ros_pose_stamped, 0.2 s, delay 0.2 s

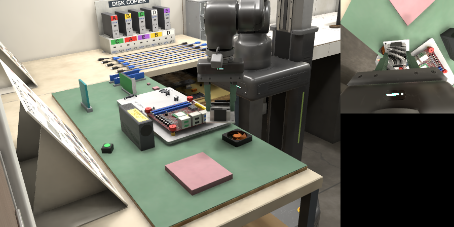R 456 325 124, 0 0 -100, 80 -61 0, 49. Base. Camera 966 997 483, -43 -80 -41, -87 50 -6
pose: {position: {x: 0.4560, y: 0.3252, z: 0.1236}, orientation: {x: 0.896, y: 0.444, z: 0.000, w: 0.001}}
gripper: {position: 0.0491}
base: {forward: 0.0000, left: 0.0000, turn_left: 0.000}

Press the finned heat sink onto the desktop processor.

pose: {position: {x: 0.4668, y: 0.2566, z: 0.1283}, orientation: {x: 0.817, y: 0.577, z: 0.000, w: -0.001}}
gripper: {position: 0.0391}
base: {forward: 0.0000, left: 0.0001, turn_left: 0.000}
